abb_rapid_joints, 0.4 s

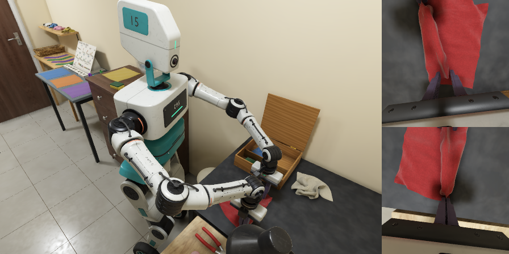R joints 79 28 -98 76 84 -75 -24, 528 -165 22, -1 0 -100, 96 -29 -1, 2. L joints 75 4 -91 49 80 -79 -61, 564 43 17, -1 0 -100, -95 30 1, 31. Torso joints 374. Base. Camera 543 -704 883, -35 74 -58, 91 42 0
T_ROB_R: MoveAbsJ [79.3,28.4,-98.4,76.2,84.2,-75.0,-23.7], vmax, fine, tool0;
T_ROB_R: g_MoveTo 2.0;
T_ROB_L: MoveAbsJ [75.2,3.9,-91.3,49.4,80.3,-79.1,-60.7], vmax, fine, tool0;
T_ROB_L: g_MoveTo 31.1;
Set_torso [373.5];
Set_base [0.0,0.0,0.0];

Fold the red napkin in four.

T_ROB_R: g_MoveTo 0.0;
T_ROB_L: MoveAbsJ [75.2,4.0,-91.3,49.5,80.3,-79.1,-60.7], vmax, fine, tool0;
T_ROB_L: g_MoveTo 20.9;
Set_base [-0.2,0.1,0.0];
